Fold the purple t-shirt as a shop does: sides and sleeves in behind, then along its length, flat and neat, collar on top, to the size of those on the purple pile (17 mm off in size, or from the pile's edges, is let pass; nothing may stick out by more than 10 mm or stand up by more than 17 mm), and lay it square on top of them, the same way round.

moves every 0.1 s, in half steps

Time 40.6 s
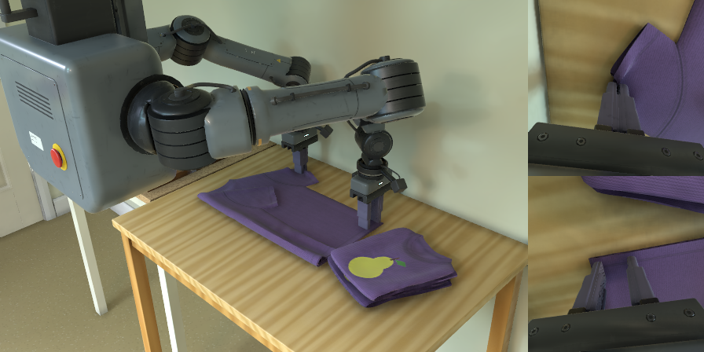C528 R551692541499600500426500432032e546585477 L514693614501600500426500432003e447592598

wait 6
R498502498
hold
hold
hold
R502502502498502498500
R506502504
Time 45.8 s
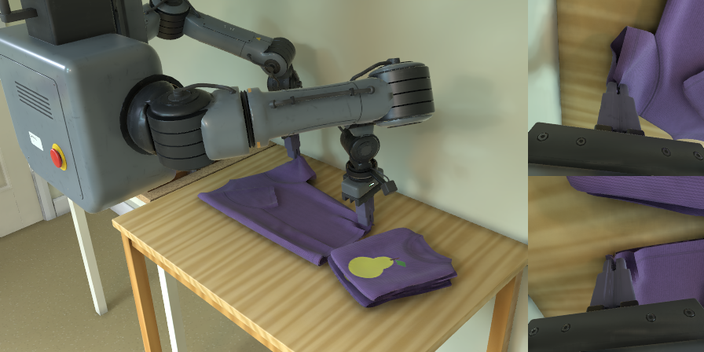C528 R548689539511599510427515433004e548584468 L509678609511599511427515433002e435577609

R494494494508500492500 L474470478508500492500
R494496494508500492500 L472472476508500492500
R494494494510500490500 L470474472508500490500
R492494492510500488500 L466476468508500490500
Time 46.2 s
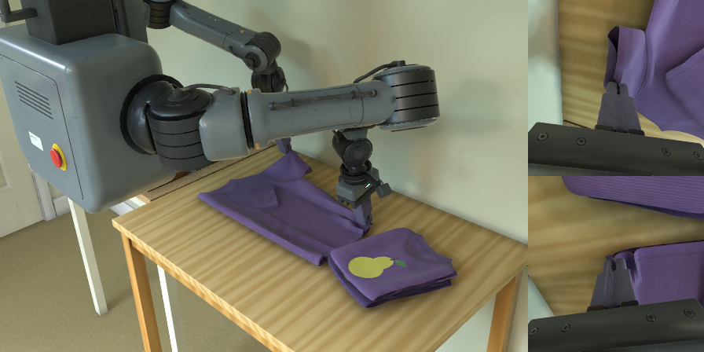C528 R547687537518597516429524434004e548583463 L503671604518597517428525435002e428572614

R492496492510500490500 L464480468508500490500
R492498494510500490500 L462486468510500490500
R492498494510500490500 L462490466510500490500
R492498492510500488500e502498488 L462498466508500490500
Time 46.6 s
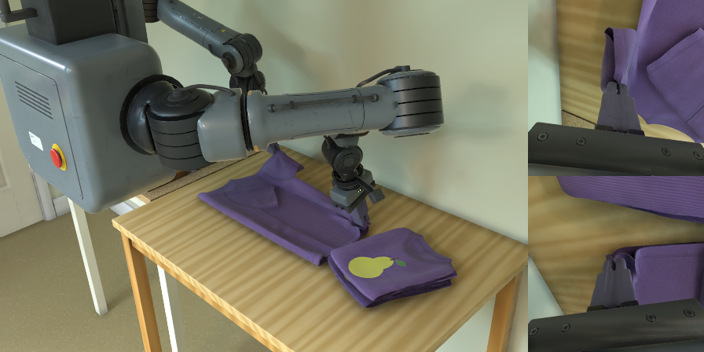C528 R545687536526594524431535437004e549584459 L495668596526594524431535437002e423569616

R494500492508500488500 L464506468508500490500
R494502494508500490500 L466514470510500490500
R494502494510500490500 L470520472510500492500
R494504494510500490500 L472526472508500492500
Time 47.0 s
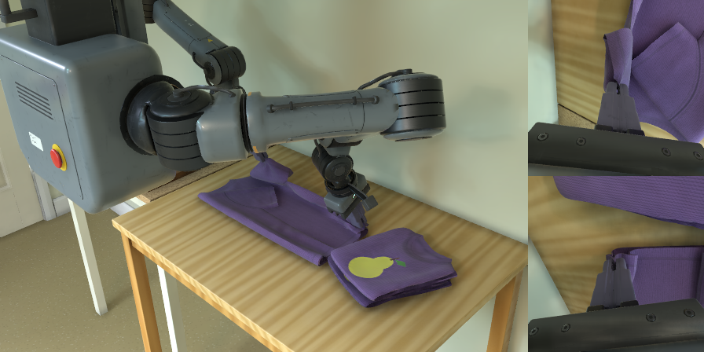C528 R544687534533589530434545440004e549585456 L488670589533589530434545440002e424570616

R494504494510500490500 L472530474508500490500
R492504496510500490500 L474532478510500490500e526518488
R494504496508500490500 L476532478510500490500e536518480
R496506496508500490500 L478530480508500492500
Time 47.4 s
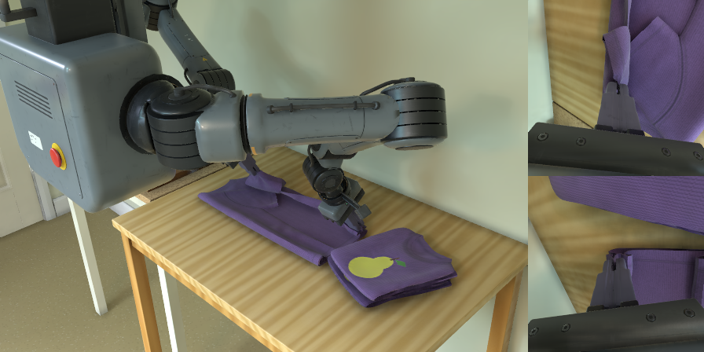C528 R542687533540585536438553443003e549587453 L482677584539584536438554443002e429574613

R496506494508500492500e498522478 L478528482508500492500
R494504496508498492500e496528472 L480526482508500492500
R496504496508498492500 L482524482506500492500
R498504498506500492500 L484522484506500494500
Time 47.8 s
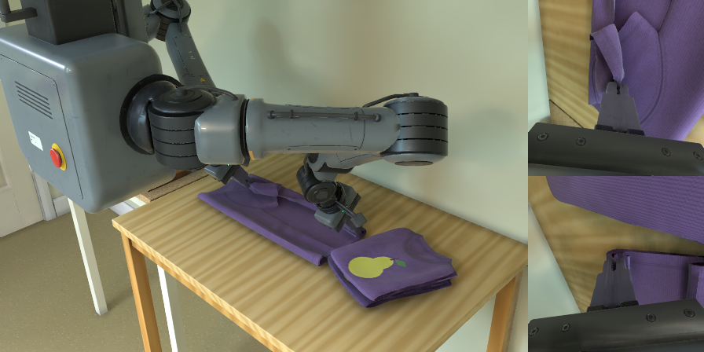C528 R541689532544580541442560446003e549591449 L478683580544580541441560446002e436580609

R498504498506500494500 L484522486506500494500e544516462
R498504498506500494500e498516482 L486520488506500494500e544510456
R498502496506500494500 L486516488506500496500e542512458
R496502498504500496500e496518482 L488514490504500496500e536508462
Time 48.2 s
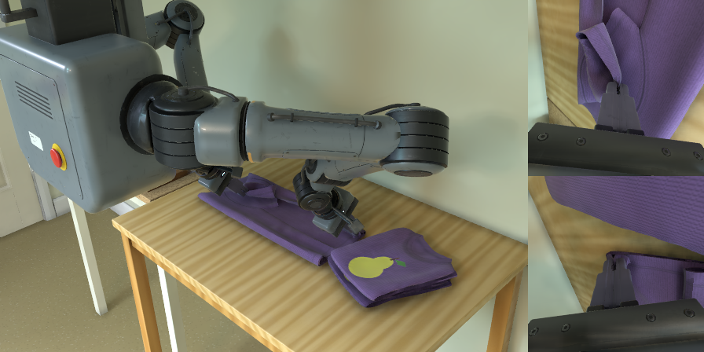C528 R541690532548576544444565448003e549594446 L474687577548576544443565449002e445583600

R498502498504500496500e496518482 L492512492504500496500e530506466
R500502498e496510490 Le518504478
Re498500498 L498502498
hold
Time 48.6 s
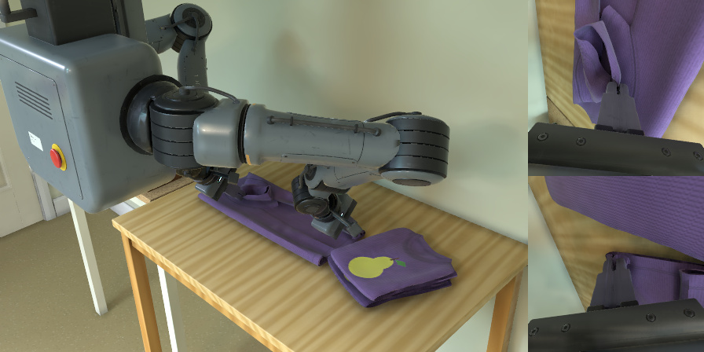C528 R541690531549574545445567450003e548596444 L473688576549574545445567450002e449584595

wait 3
R500500502 L500500500
hold
R500500502
hold
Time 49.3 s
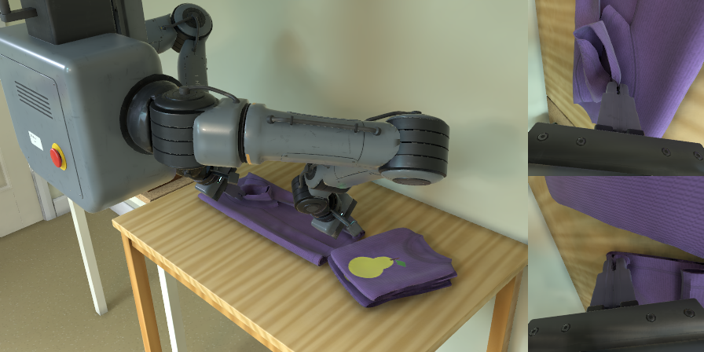C528 R541690532549574545445567450003e548596444 L473688576549575545445567450002e449584595

hold
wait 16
L498500498498500500500e500492498
R500500500498500502500 L496500496496500502500e504484496
R498500498 L494500492496500504500
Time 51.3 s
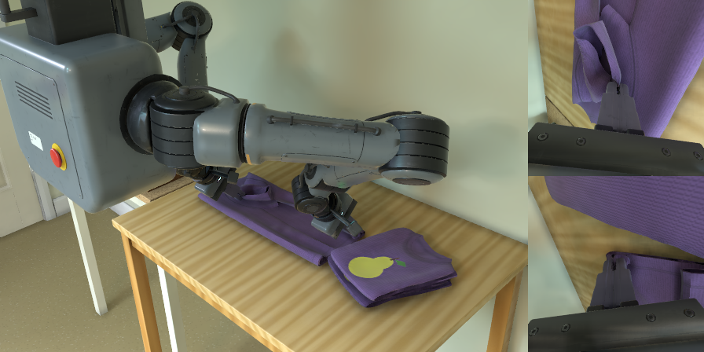C528 R540690532549575545445566449003e548596444 L473689576548575544444566449002e450583595

R498498498498500502500 L492500490494500506500
R498498498498502502500 L490500490494500506500
R498500498498502502500 L490498490494500506500
R498502498496500502500 L490500490492500508500
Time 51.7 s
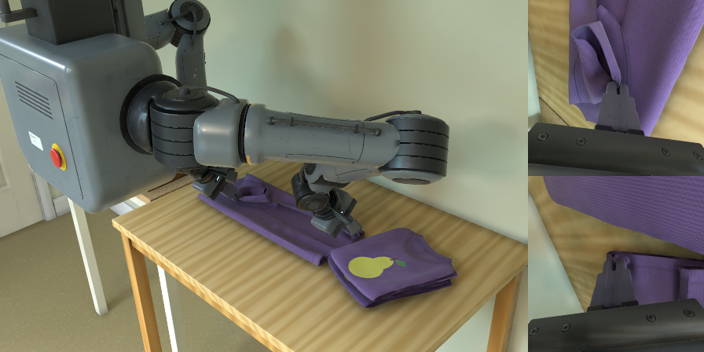C528 R540690531548576543443564449003e548596445 L471688573545579541442561447003e448581597

R498500498496500504500 L490500490492500508500
L492500490494500506500
R500500498498500502500 L492500490494500506500
R498500498 L492500492496500506500
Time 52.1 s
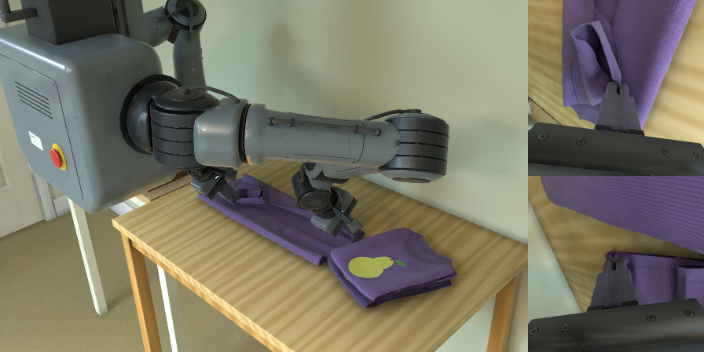C528 R540690531546578542442562447003e548596445 L469688571541584537438555444002e445580600

L494498496496500504500
hold
hold
R500500498
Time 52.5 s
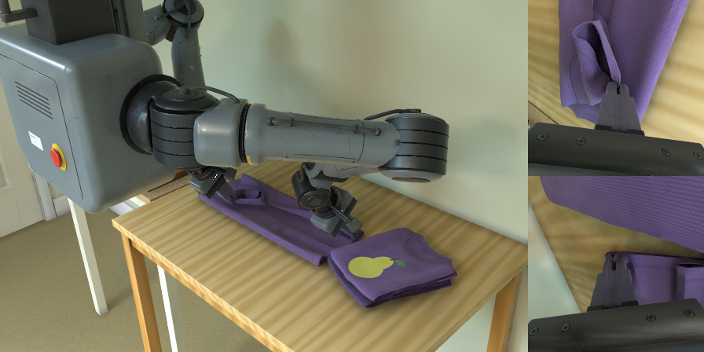C528 R539689531546579541442562447003e548596445 L468688571539585535438553443002e444579601

hold
hold
hold
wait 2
R500498502498500502500 L504494504
